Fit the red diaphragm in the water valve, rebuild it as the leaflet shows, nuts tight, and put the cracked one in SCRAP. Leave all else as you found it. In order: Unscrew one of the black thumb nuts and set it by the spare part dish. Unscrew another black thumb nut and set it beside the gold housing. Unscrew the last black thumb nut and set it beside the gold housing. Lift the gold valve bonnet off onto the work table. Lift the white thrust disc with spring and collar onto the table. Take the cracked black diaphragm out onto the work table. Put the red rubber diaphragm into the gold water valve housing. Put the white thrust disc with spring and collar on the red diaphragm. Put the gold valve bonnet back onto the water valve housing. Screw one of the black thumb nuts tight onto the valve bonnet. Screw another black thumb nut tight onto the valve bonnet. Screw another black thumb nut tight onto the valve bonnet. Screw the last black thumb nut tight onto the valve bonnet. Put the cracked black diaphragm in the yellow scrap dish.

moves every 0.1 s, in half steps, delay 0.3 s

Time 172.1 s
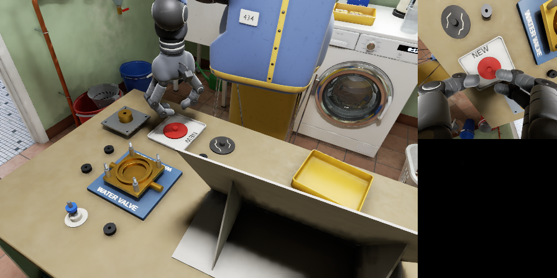C541 R482617413501600501413501450028t500474659i515524660m485525660e392493462

hold
hold
hold
R501520502
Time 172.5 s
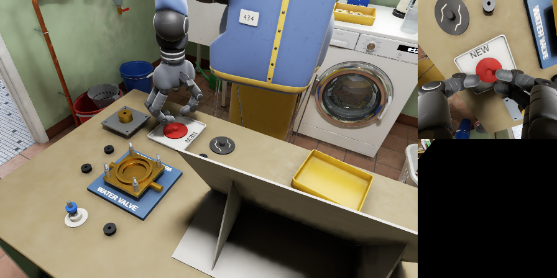C541 R482621413500600500414500448028t500474659i515524660m485525660e392497459

R499540506t500502499i500499499m500498499
R499550506500498500500t500502500i500498500m500498500e492534486
R501548504t500501500i500499500m500499500
R502532503t500503499i500498500m500498500
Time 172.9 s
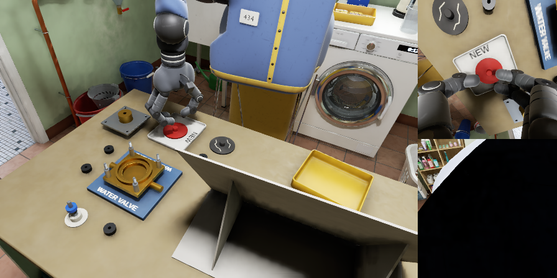C541 R482625413500600500414500448028t500474659i515524660m485525660e392498458

R504512502t500499500i500501500m500500501
R503502500t500501500i500499500m500499500
Rt500499500
Rt500500501
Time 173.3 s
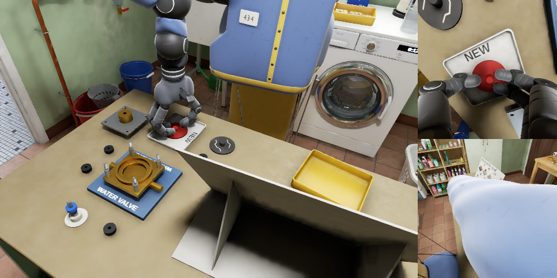C541 R481633414500600501415500448023t500477658i515523660m485523660e391504454

hold
Rt500504500i500497500m500496500
Rt500505500i500496501m500495500
Ri500496500
R502500503t500503500i500495500m500495500
Rt500503500i500495500m500495500
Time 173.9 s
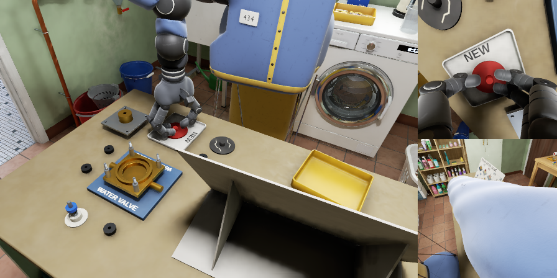C541 R481634414500600500415500448022t500477659i515522660m485522660e391505454

R503498500t500503500i500495500m500495500
Rt500504500i500495500m500495500
Rt500504500i500495500m500495500
Rt500504500i500495500m500499500
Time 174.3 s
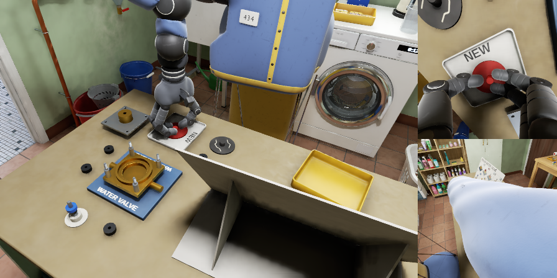C541 R481634414500600500415500448012t500482659i515516660m485516660e391505454

Rt500500499i500500499
Rt500501498i500499498m500498498
Rt500503497i500498498m500496498
Rt500502498i500498499m500497498
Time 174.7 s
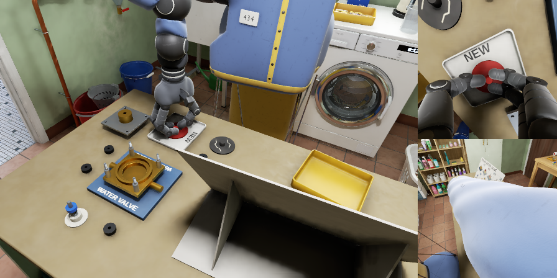C541 R481634414500600500415500448004t500485659i515511660m485512661e391505454

Rt500503499m500497499
Ri500498499
hold
R501490502i500497499m500497499
R501480502500502500500
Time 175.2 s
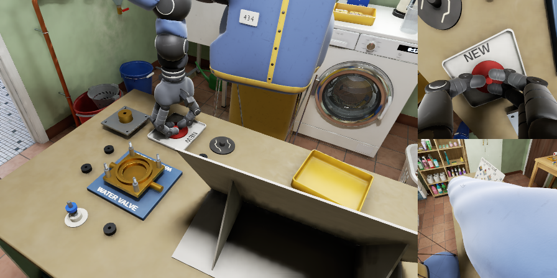C541 R481634414500600500415500448003t500485658i515511659m485511659e391505453

R503464500500510500500t500503498
R504446499500518500500i500497499m500497499
R503422498500528500500t500504498e501454539
R500406493500538500500e502444548
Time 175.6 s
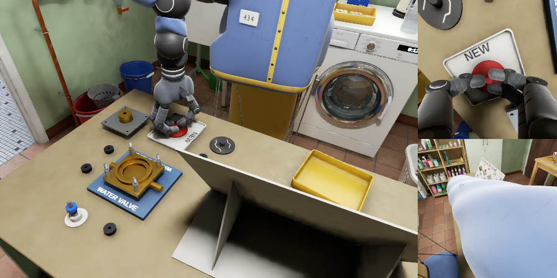C541 R481632414500600500415500448003t500486658i515511659m485511660e391504455

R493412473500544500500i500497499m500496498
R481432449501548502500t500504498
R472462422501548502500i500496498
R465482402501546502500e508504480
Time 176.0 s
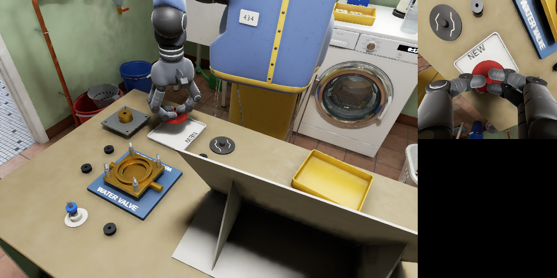C541 R481617413500600500406500466002t500486658i515511660m485510660e392494462

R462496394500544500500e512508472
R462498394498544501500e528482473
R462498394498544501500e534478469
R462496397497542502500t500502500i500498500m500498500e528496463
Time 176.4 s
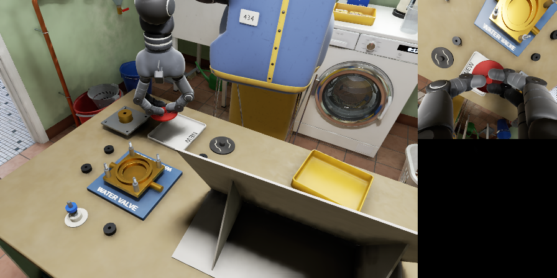C541 R475608398500600501400500501001t500486658i515510660m485510659e393492462

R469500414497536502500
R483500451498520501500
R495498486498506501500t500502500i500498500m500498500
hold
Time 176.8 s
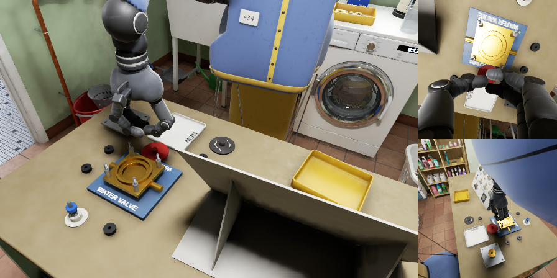C541 R466607375501600501406500533000t500490656i515507658m485506658e399489455

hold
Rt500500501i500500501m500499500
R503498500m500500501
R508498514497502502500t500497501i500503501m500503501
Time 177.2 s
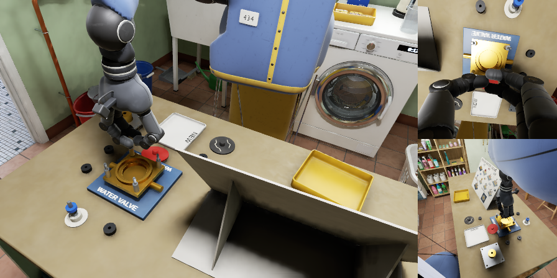C541 R463607369501600501409500542000t500491657i515506658m485505659e400490452

R516496533492504506500t500491501i500510501m500510501
R524496554487504506500t500485502i500517501m500517501
R531496569487506506500t500486501i500516500m500516500
R532502570489506505500t500491500i500510500e487494526
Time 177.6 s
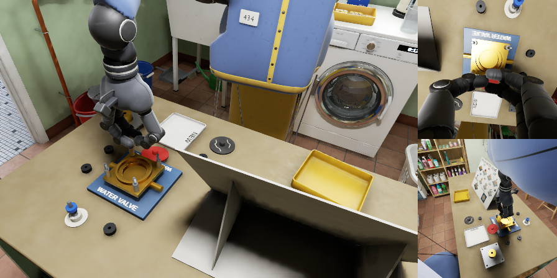C541 R463607370500600500409500542000t500490658i515506659m485506660e400490453

R529512562489506505500m500505500
R521532544489504505500
R512550524491502504500
R505556511492500506500
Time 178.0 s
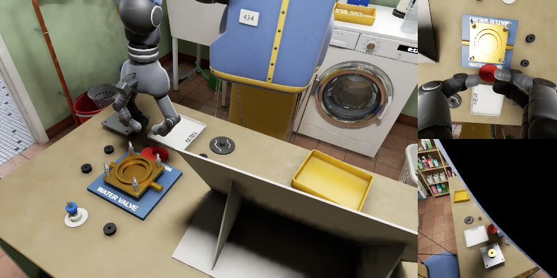C541 R469608382495599491411500546025t500475659i515523660m485523660e397488459

R502548503490500507500e499522478
R504530502491500504500
R503510500
hold
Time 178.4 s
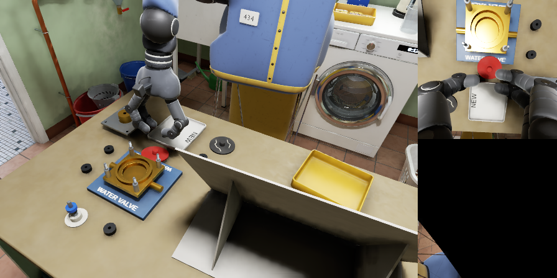C541 R471617388491598483412500548028t500474659i515524660m485524660e396492456

R503498500
hold
hold
hold
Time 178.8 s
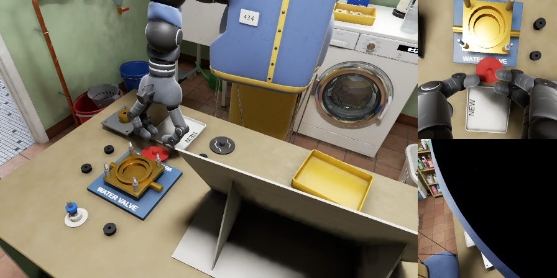C541 R471622388489597479412500548028t500474659i515524660m485524660e396493455

R499516498501500502500t500502500i500498500m500498500
R495536496
R494548492
R496546491e491536484
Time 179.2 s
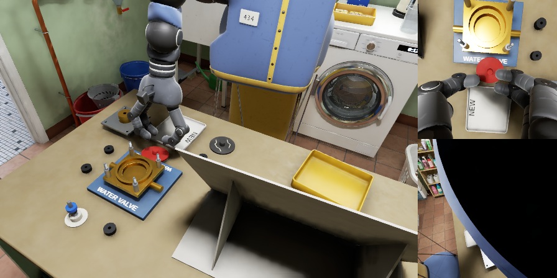C541 R472622388489597479412500548028t500474659i515524660m485524660e397493454

R499530496e494520492
R502510499
R503500500500500500500
hold
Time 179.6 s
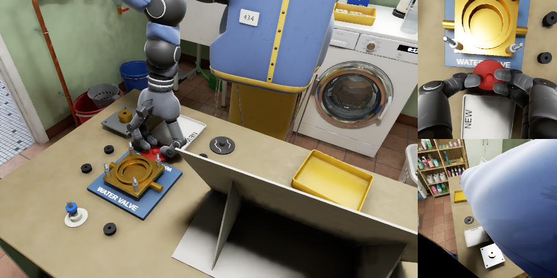C541 R470631386488597480412499548024t500476659i515522660m485523660e396500450

R501500502
hold
Rt500503500i500496500m500496500
Rt500504500i500495500m500495500
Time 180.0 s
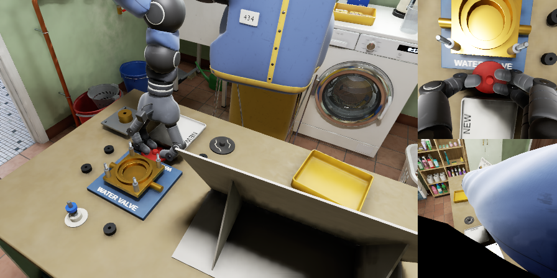C541 R470633386489597480412499548024t500476659i515522660m485522660e396500450

Rm500495500
Rt500504500i500495500m500495500
Ri500495500m500495500
Rt500503500i500495500m500495500
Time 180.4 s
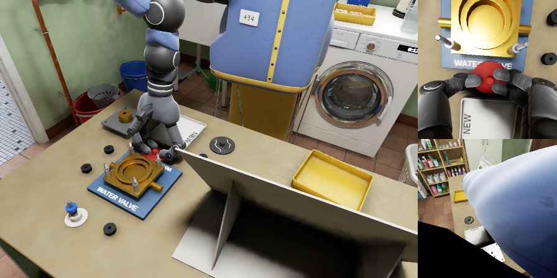C541 R470633386489597480412500548020t500477659i515520660m485520660e396500450

R503498500t500504500i500495500m500495500
Rt500504500i500495500m500501500
Rt500504500i500495500m500501500
Rt500504500i500495500
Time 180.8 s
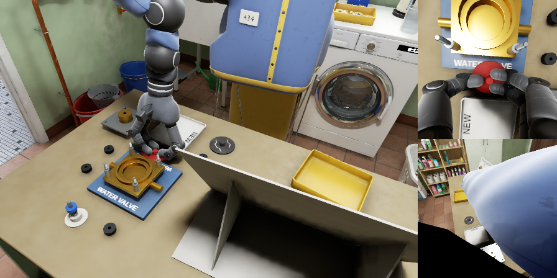C541 R470633386489597480412499548011t500481658i515514660m485515660e396500450

Rt500504500
Rt500499500i500499500m500499500
Rt500501499i500499499m500498499
Rt500502498i500497498m500496498
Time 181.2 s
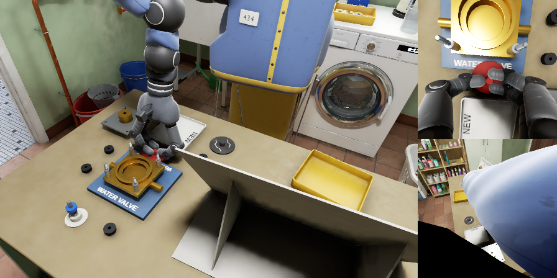C541 R470633386489597480412499548004t500485659i515510660m485515660e396500450

Rt500504498m500496498
Rt500504498
R504498502t500504498i500496499m500496499
hold
Ri500497499m500497499
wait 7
R501490502505500497500i500497498
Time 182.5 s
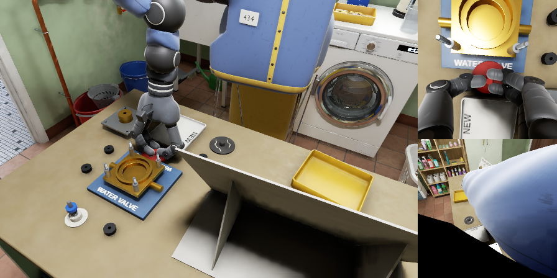C541 R470633386488597480412499548001t500487658i515508660m485513660e396500449

R502480503511500495500m500497498
R503462500514500492500t500504498
R502446499514500492500t500503499i500498499m500497499
R500428497514500492500
R500416493514500492500e502462528
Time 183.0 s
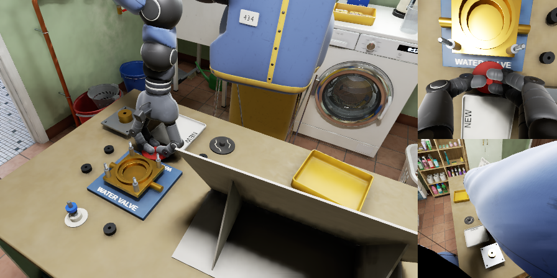C541 R470630387491599485412499548001t500487658i515508659m485513660e395500451

R495418479514500492500t500504498i500497499m500496498
R488430459513500494500
R479456439509500496500
R474478425t500504498e522496472
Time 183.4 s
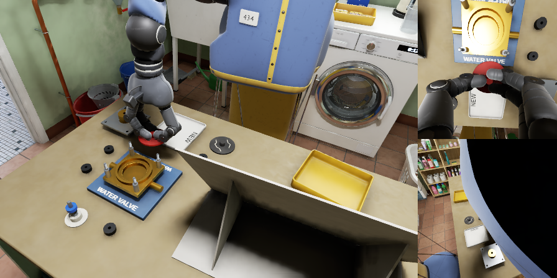C541 R470615386497600495412500547001t500487658i515508660m485513660e395493456

R473492424e522500469
R478498435
R486512459
R493522480
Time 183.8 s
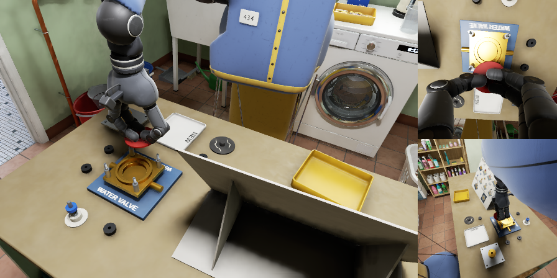C541 R464607372501600501412500547000t500487658i515507660m485512660e399490454

R499518496
R503506500t500503499i500498500
hold
hold
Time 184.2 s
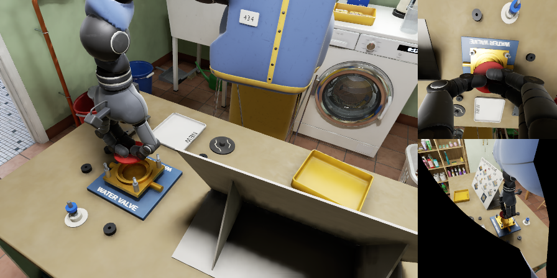C541 R461611364500600501412500548000t500487658i515507659m485512660e401492449

hold
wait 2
R503514498
R504530495
R503540498
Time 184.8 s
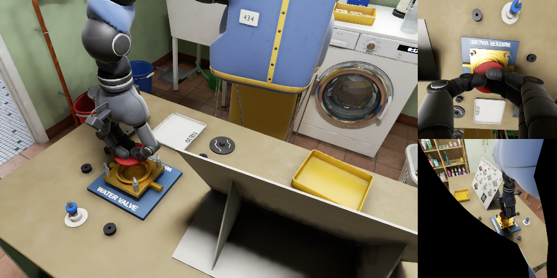C541 R461611364500600500412500547000t500487659i515507660m485512660e401492449

R503538500
R501526502
R501510502
R504500502
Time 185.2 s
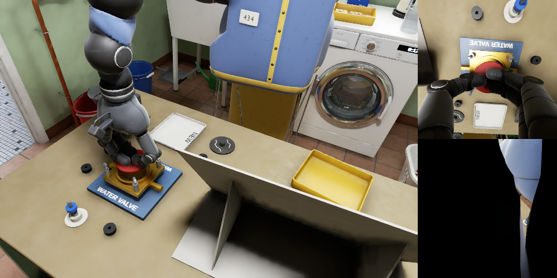C541 R461617363500600501412500547000t500487659i515507660m485512660e401496446

R504498502
hold
hold
hold
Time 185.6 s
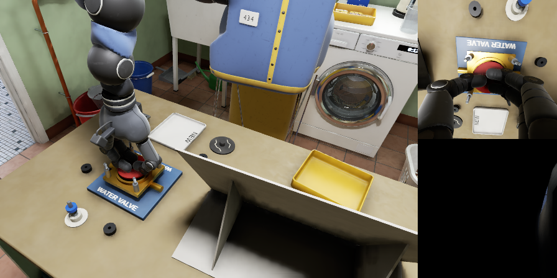C541 R461621363500600501412500547000t500487659i515507660m485512660e400498445

R501500502
R501504502
R503506500
R503504500
R503506500e502502496
R504506502
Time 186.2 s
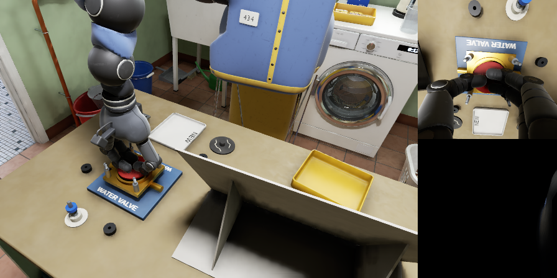C541 R461622363500600500412500547000t500487659i515507660m485512660e400499445

R504506502
R501508502
R501506502
hold
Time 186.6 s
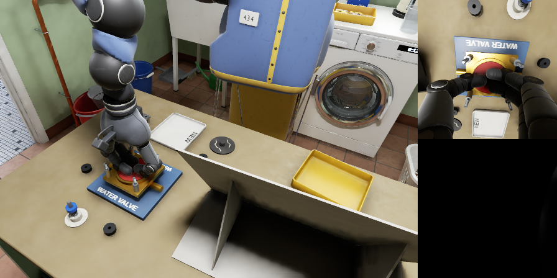C541 R461624363500600500412500547000t500487659i515507660m485512660e401499445

hold
Rt500502499i500499499m500498499
Rt500499500i500499500m500499500
Rt500498500i500502500m500502500
Rt500497500i500503500m500503500
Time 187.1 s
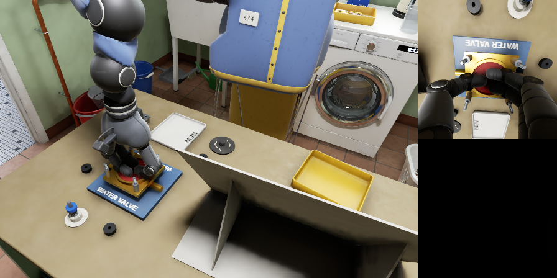C541 R461625363500600500412500547001t500487658i515507660m485513660e400499444

Rt500496500i500505500m500505500
Rt500492501i500513501m500509500
Rt500483501i500522500m500517500
Rt500482501i500522500m500516500
Rt500484501i500514500m500506500
Rt500489501i500502500m500499500
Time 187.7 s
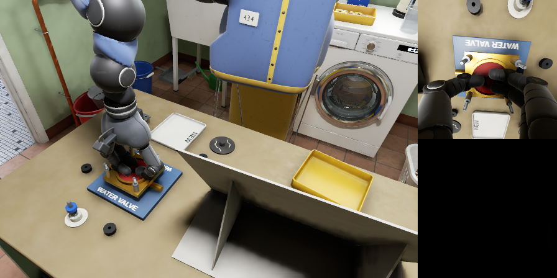C541 R461625363500600500412500547013t500481658i515514660m485519660e400500444

Rt500487504i500500501m500499500
Rt500495504i500498500m500499500
Rt500501502i500496499m500498499
Rt500504501i500495499m500497499
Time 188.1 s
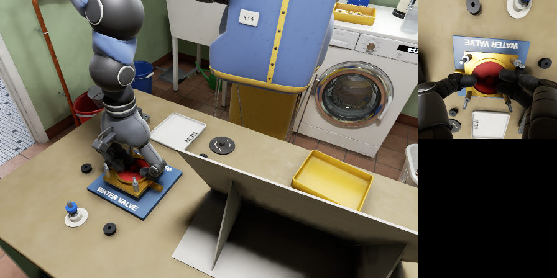C541 R461624363500600500412500548039t500467656i515530659m485528660e400499445

Rt500504500m500497499
Rt500505499i500496499m500496499
Rm500496500
Rt500503500m500497500
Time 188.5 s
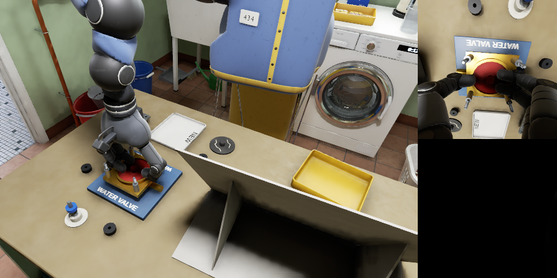C541 R461624363501600500412501547037t500467658i515526659m485527659e400499445

R501494502t500502501i500499500
R503482500t500501503i500503502m500504502
R504466502m500504501
R504448502
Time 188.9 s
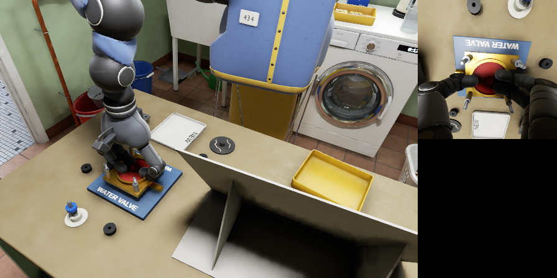C541 R461625363501600500412500547029t500472656i515523658m485523659e400500445

R503442500
R503448500
R503464500
R503480500
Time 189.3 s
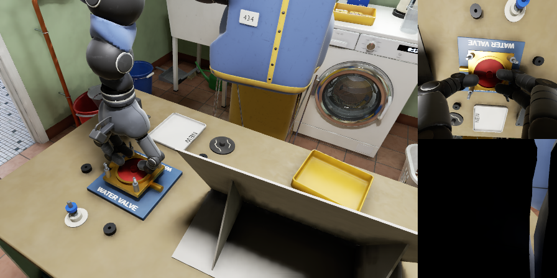C541 R461617363500600500412500547031t500472659i515526660m485526660e400496446

hold
hold
hold
R503496500
